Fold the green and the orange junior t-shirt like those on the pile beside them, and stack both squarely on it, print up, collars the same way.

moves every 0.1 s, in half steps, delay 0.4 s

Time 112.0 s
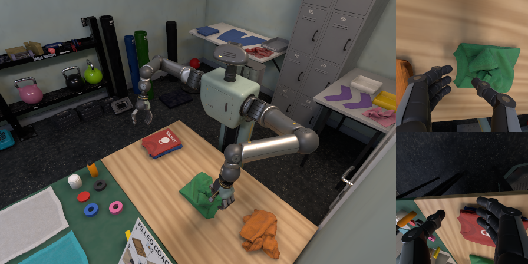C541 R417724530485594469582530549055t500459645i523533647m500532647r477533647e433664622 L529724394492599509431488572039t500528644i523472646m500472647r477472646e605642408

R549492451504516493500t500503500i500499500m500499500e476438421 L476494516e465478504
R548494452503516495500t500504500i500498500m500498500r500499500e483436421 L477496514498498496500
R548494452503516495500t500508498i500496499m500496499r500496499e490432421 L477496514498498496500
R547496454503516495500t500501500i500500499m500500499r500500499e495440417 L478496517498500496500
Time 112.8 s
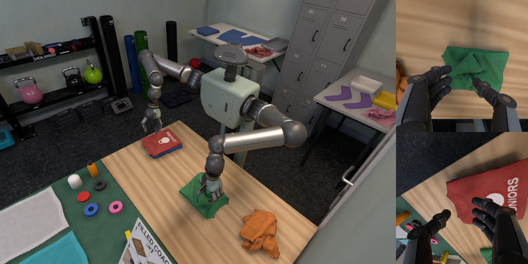C541 R437722508486596477593521529037t500471645i523526646m500526646r477526646e422641589 L518722400498600505430495571040t500529644i523472646m500472647r477472646e591634409

R553500455497522493500e506482426 L477498519498498496500
R552500457494522494500e509486428 L480498518498500496500
R554500458494522494500e513486430 L480498518
R554500458494520494500 L478498520497500498500e466488510
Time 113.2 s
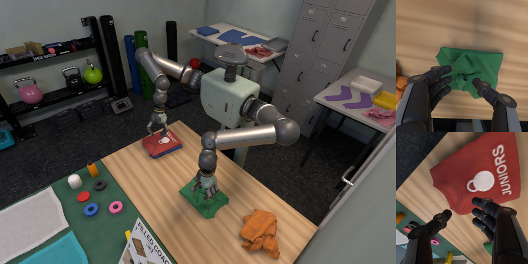C541 R447722497487597479597517516039t500471645i523528646m500528647r477527646e423634572 L513722403500600504429497571040t500529644i523472646m500472647r477472646e584632410

R557502457496522495500 L476500523e460480515
R554502458496522495500 L475500522498500496500e460484515
R555502456495522492500 L474502524e459494513
R554502458495522492500 L473504525498500496500
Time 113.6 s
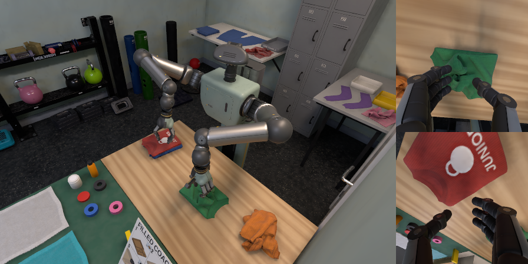C541 R459722487487597478599513499039t500471645i523528646m500528647r477528646e426630557 L508722407503600502429500570040t500529644i523472646m500472647r477472646e577630411

R555502461494522494500 L473504525
R553504460494522494500 L475506525498500499500
R554504458496520495500 L475506525497500498500
R554504458496520495500 L474506524498500496500
